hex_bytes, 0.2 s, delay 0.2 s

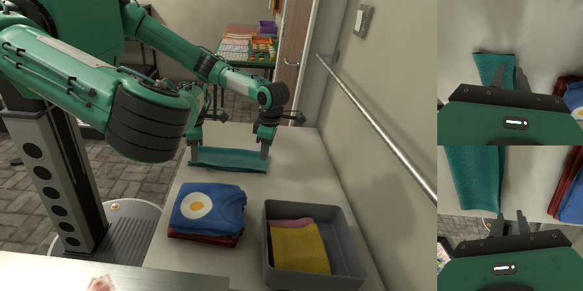R -67 490 691, -1 100 5, 14 5 -99, 29. L 164 491 705, 1 100 5, -34 5 -94, 28. Base. Camera 571, 1 55 84, 100 -3 0

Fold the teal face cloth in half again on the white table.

8B185F7BF7D27F2649B237B17417CC7E07FE9C6B4E800800800
